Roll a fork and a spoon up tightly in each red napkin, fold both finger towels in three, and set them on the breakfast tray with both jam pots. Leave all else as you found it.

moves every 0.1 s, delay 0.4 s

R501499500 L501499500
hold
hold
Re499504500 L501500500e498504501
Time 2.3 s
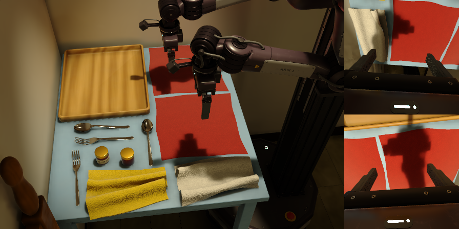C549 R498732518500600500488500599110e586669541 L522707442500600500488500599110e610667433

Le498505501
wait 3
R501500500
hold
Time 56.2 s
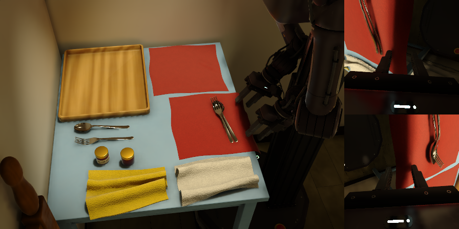C549 R564760490446584493417445490042e575664552 L569760451447585494584553510042e583667393

R499498500500500500496 L499499500
L500498500500500500496
R500499500500500500496 L500498500
R500499500500500500496 L500499500500500501496
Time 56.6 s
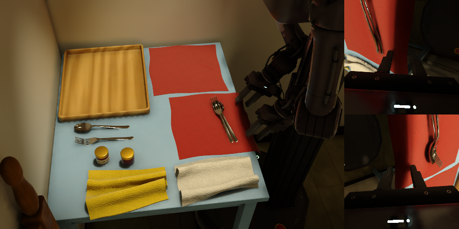C549 R564760490446584493417445490038e575664553 L569760451447585494584553510038e583666393

R500499500500500500496
R500500500500500500496 L500500500500500500496
R500500500500500500496
R500500500500500500496 L500500500500500500496
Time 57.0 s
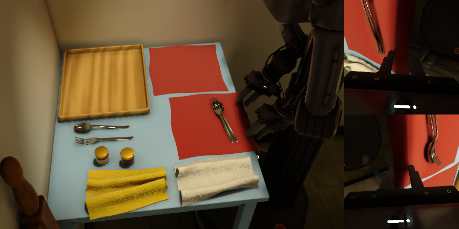C549 R564759490446584493417446490031e574664553 L568759451447585493584553510034e583666393

R500500500500500500496
R500500500500500500496 L500499500500500500496
R500500500500500500496
R500500500500500500496 L500500500500500500496
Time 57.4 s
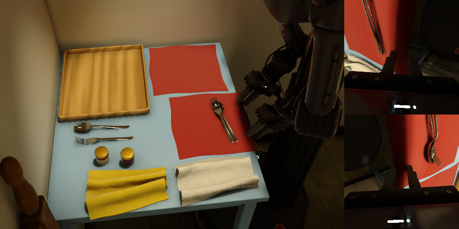C549 R564759490446584493417446491023e574664553 L568759451447584493584554510026e583666393

R500500500500500500496
R500500500500500500496 L500500500500500500496
R499500500500500500497
L500500500500500500497
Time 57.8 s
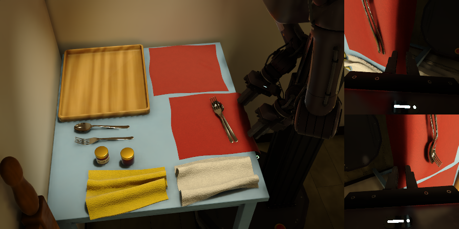C549 R564759490446584493417446491015e574664553 L568759451447584493584554510018e583666393

R500500500500500500497
L500500500500500500497
hold
hold
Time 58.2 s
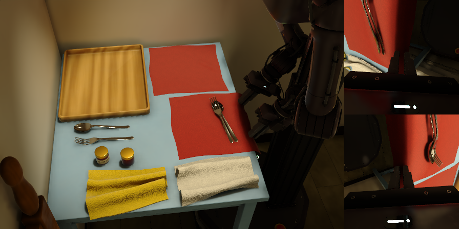C549 R563759490446584493417446491006e574664553 L568759451447584493584554510010e583666393

hold
hold
hold
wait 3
R498499500 L498499500 B498500500
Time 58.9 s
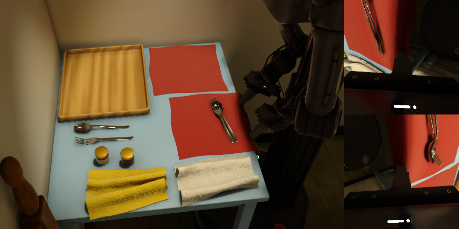C549 R563759490446584493417446491000e574664553 L568759451447584493584554509000e583666393

R496499500 L496499499 B496500500
R494500500 L494500499 B493500500
R492500499 L492500499 B491500500
R490500498 L491500499 B489500500
R489500498 L489500498 B488500500
R487499498 L487500498 B487500500
R486499498 L486500498e490498495 B486500500
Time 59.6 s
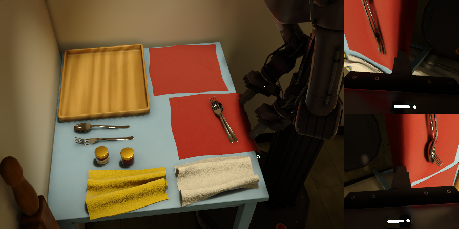C549 R563759490446584493417446490000e575664554 L568759451447584493584553510000e584666393

R486500499 L486500498e489498495 B485500500
R485500499 L485500498 B484500500
R486500498 L486499499 B485500500
R487500498 L487499499 B486500500
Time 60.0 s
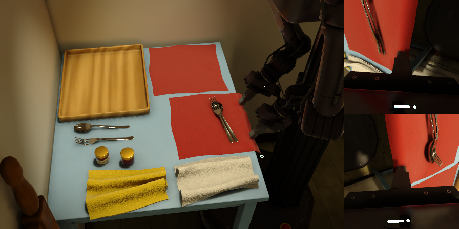C549 R563759490446584493417446491000e578664555 L568759451447584493584554510000e587666391

R488500499 L488500498 B487500500
R488499499e492500500 L489500498 B488500501
R491499498e492500500 L491500499 B490500501
R493500499 L492500499 B492500500
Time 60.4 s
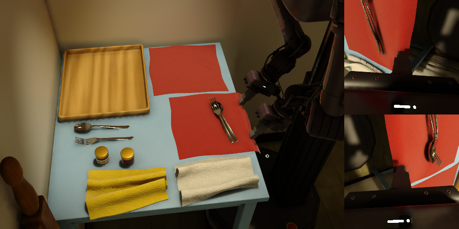C549 R563759490446584493417446491000e582663557 L568759451447585493584553510000e590665390

R495500500 L494499500 B495500499
B497500500
R499500500
hold
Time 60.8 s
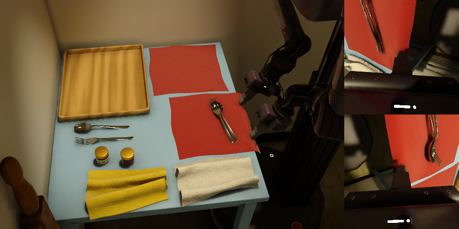C549 R564759490446584493417446490000e584663558 L569759451447584493584554510000e593664389

hold
hold
hold
R502499500500500500512 L502499500500500500512
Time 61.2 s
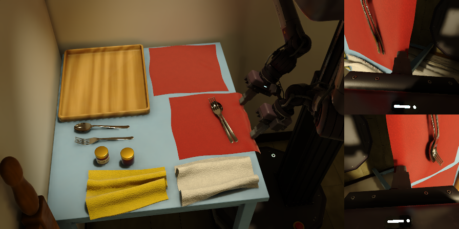C549 R564759490446584493417446490000e585663558 L568759451447584493584554510000e594664389

R503499500500500500534 L502499500500500501534
R504499500 L503500499
R504499499500500501540 L504500499500500501540
R504500499500500501537 L503499500500500501540
R504500500 L502499500500500500538
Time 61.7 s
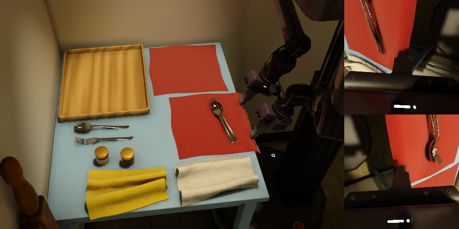C549 R563759490446584493417446490000e584663558 L568759451447584493584554510000e594664389

R502499500 L502499500500500500500
hold
hold
L500500500
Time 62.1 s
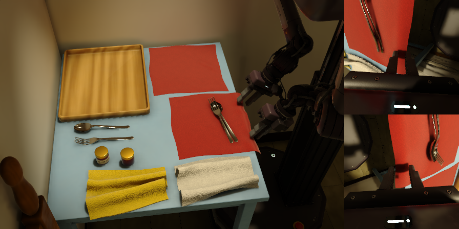C549 R565759490446584493417445490038e585663558 L570759451446584493583555510022e595664390

R500500500
R500504500500500501500 L500503500500500501500
R500507500500500502503 L500507500500500502503
R500508500500500502500 L499508500500500502500
R498507500500500502500 L498507499500500502500
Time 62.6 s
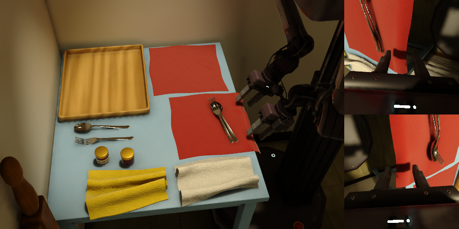C549 R565759490446584493417445490046e585663558 L570759451446584493583555510046e595664390

R494504499 L494504499
R491501498 L491501499
R490500499 L490500499
R491500499 L491500499
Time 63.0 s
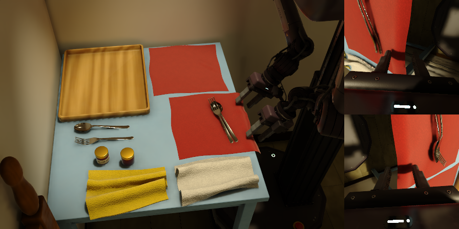C549 R565762490444582493418443490049e586664556 L570761451444583493582556510046e596665391

R495500499 L495500499
R499499500 L499500499
hold
hold
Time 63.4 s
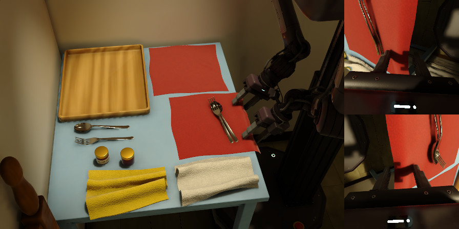C549 R561763489443582493419443491049e585664555 L566763451443582493581557510049e595665391

hold
hold
R502499500500500500496 L502499500500500501496
R503498500 L503498500
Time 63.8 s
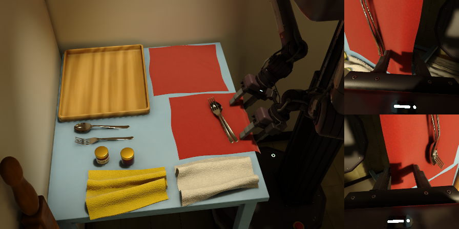C549 R560763489443582493419443491049e585664556 L565763450443582493582557510049e594665391

R504497501500500500496 L504497501500500500496
R504497501 L504497501
R504498500500500500496 L504497500500500500496
R504498500 L504497500500500500496
R503497500500500500496 L504498500
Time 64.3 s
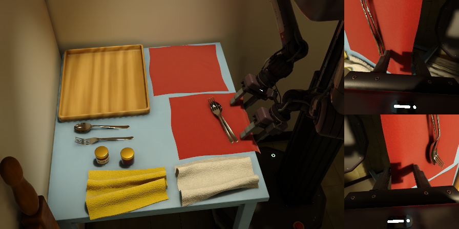C549 R560762489443582493419443491049e585664556 L565762450443582493581558510049e595665391

R503497500 L504498501500500500496
R503497501500500501496 L503497501
R504497501 L503497501500500500496
R504498500500500500496 L504498500
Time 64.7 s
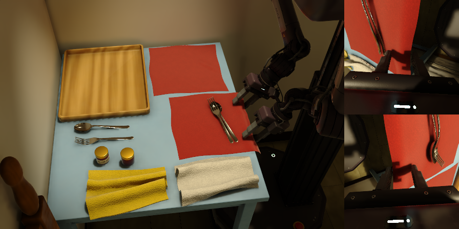C549 R562761489443582493418443490041e585664556 L566761451443582493581558510045e595665391

R503498500 L504498500500500500496
R502498501500500500496 L502498500
L501499500500500500496
R501500500500500500496
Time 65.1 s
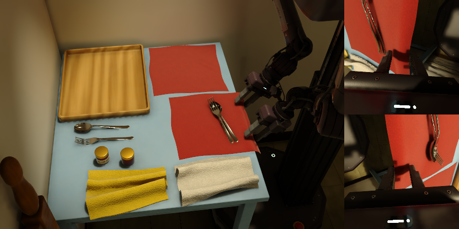C549 R563760490443582493419442490033e586664556 L567760451443582493581557510041e595665391

L500500500500500500496
R500500500500500500496 L500500500500500500496
hold
R500499500500500500496 L501499500500500501496
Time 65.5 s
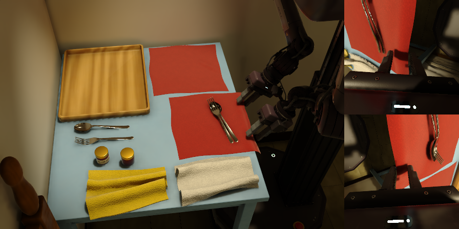C549 R564759490443582493419443490025e586664557 L569760451443582493581557510037e596665390

hold
R501500500500500500496 L501500500500500500496
hold
R501500500500500500497 L500500500500500500496
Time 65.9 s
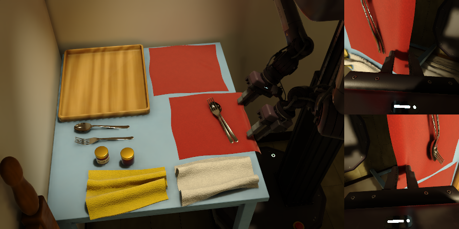C549 R564760490443582493419443490017e586664557 L568760451443582494581557510029e596665390

hold
R501501500500500500497 L500499500500500500496
R501501500 L501499500
L501500500500500500496
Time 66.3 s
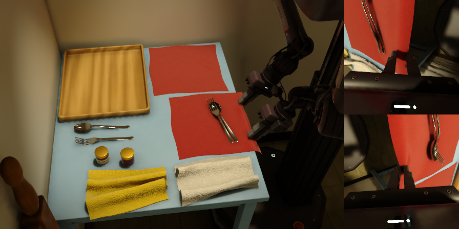C549 R564760490443582493419443490009e586664557 L569760451443582493581558510021e596665391

hold
L500500500500500500497
R503502501501500499505
hold
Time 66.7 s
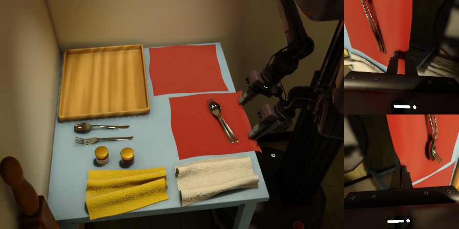C549 R563759489442581493419442491002e586664556 L568759451443582494581558510013e596665391

L501499500500500500532
hold
R501502500
hold
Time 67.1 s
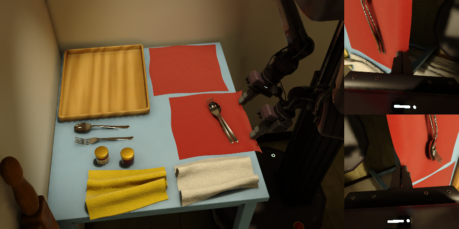C549 R564759489442581493419442491002e586664556 L568760451443582494581557510001e596665391

hold
hold
hold
hold
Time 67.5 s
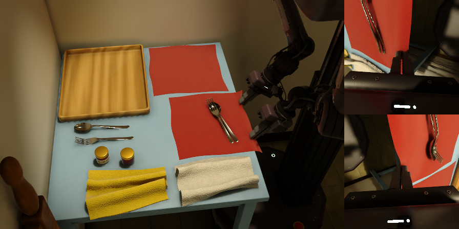C549 R564759489442581494419442491003e586664556 L568760451443582494581557510011e596665390

L503500501499500503500
L506500501499500505500
L508501501499500507500
L506502501499500509500
L503505500499500509500
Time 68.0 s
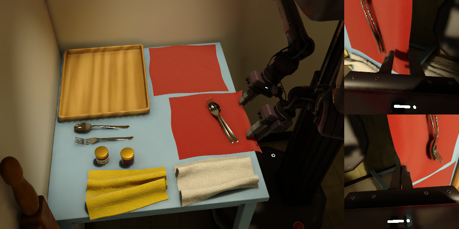C549 R564759489442581494419442491003e586664556 L569760451443582494581557510033e596665390

L499507500499500507500
L494505500500500504500
L491501499500500502500e502500501
L490500498
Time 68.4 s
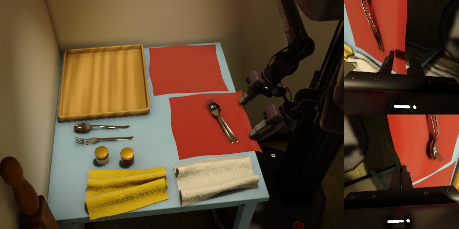C549 R564759489442581494419442491003e586664556 L571760451435576492575566509033e599667397

L492499498
L495496499
L499493500
L500491500
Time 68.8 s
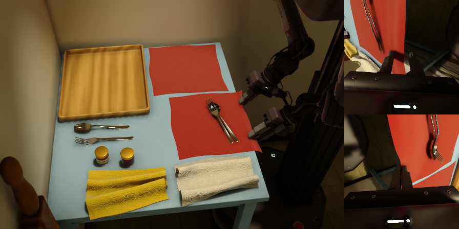C549 R564759489442581494419442491003e586664556 L569762451429570492570571508033e601668401

L500492500e503499495
L500495500
hold
hold
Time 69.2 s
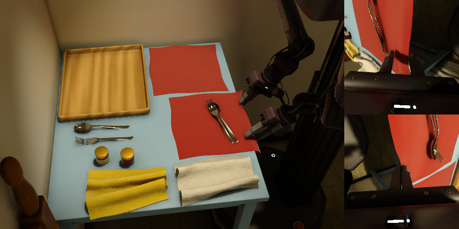C549 R564759489442581494419442491003e586664556 L566761451430570492570571508033e600667399

hold
hold
L501500500500500500494
hold
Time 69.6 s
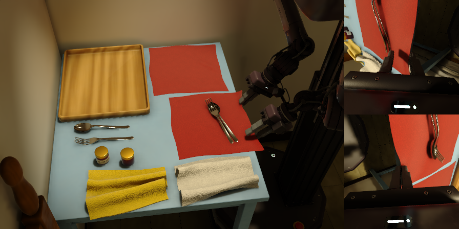C549 R564759489442581494419442491003e586664556 L566758451430570492570571508033e601667397

hold
L500499500500500500494
hold
L500500499500500500494
hold
L500500500500500500494
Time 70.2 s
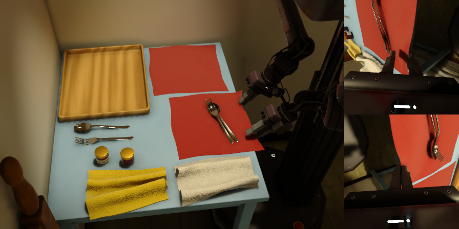C549 R564759489442581494419442491003e586664556 L566758451430570492570571508027e601667398

hold
L501500500500500500497
hold
L501499500500500500497
